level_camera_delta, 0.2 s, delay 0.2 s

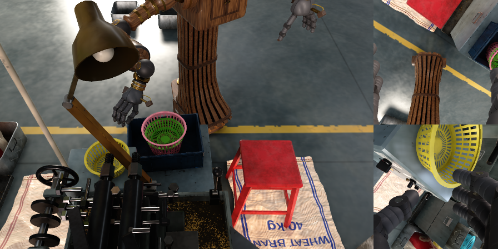R -266 958 836, -41 72 -56, -42 -69 -59, 39, tips 0 -29 145, 23 28 146, 0 28 147, -23 28 146. L 430 689 1069, 0 100 0, -86 0 -50, 126, tips 0 76 145, 23 -74 147, 0 -74 147, -23 -74 147. Camera 1998, 0 76 65, 100 0 0

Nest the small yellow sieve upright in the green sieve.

R484500458508488494501t500499500i500500500m500500500r500500500 L502502498500500500500
